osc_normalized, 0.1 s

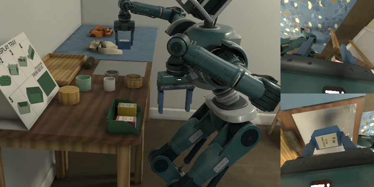R 269 -539 127, 0 -1 -100, -97 24 0, 69. L 311 416 161, 1 0 -100, 100 -2 1, 79. Base. Camera 708 1485 668, -24 -90 -37, -97 25 3

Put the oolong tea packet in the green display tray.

[0.062, 0.137, 0.001, 0.005, -0.009, -0.016, -0.08, 0.000, 0.000, 0.000, 0.000, 0.000, 0.000, -0.44, 0.000, 0.000, 0.000]
